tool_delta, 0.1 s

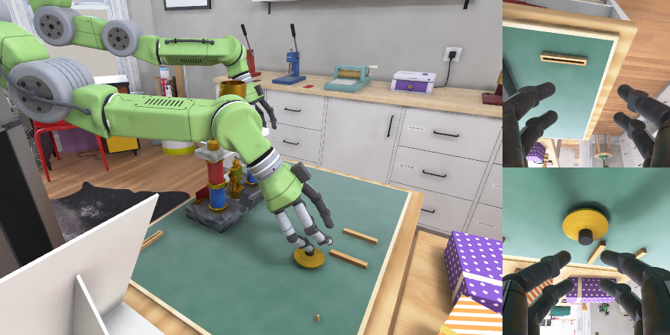R 119 350 429, 59 79 -17, 27 0 96, 32, tips 19 -24 147, 18 24 146, -18 23 146, -18 -23 146. L 35 311 886, 38 90 -20, 46 0 89, 68, tips 18 42 146, 18 -42 146, -18 -42 147, -18 42 146. Base. Camera 424, 0 45 90, 100 1 0

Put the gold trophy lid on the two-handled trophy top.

R508500508500500500501t500500500i500501500m500501500r500499500 L500500500t500500500i500500500r500500500 B500500500
